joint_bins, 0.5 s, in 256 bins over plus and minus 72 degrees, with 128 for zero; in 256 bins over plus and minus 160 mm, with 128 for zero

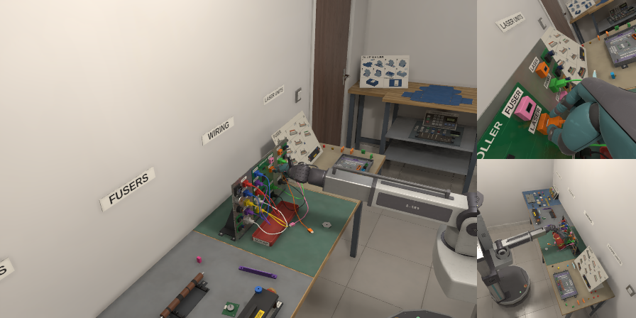R joints 3 95 161 -55 -55 148, 847 -173 1070, 91 -16 -39, -24 -95 -18, 0, tips 13 38 120, 20 63 123, 7 32 70, -8 29 64, -17 31 57. Torso joints 601. Base. Camera 397 1299 1964, 35 -81 -47, -93 -37 -6

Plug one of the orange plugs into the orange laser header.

127 129 134 129 123 129 0 128 128 128 128 128 128 128 128 128 128 128 128 128 128 128 128 128 128 128
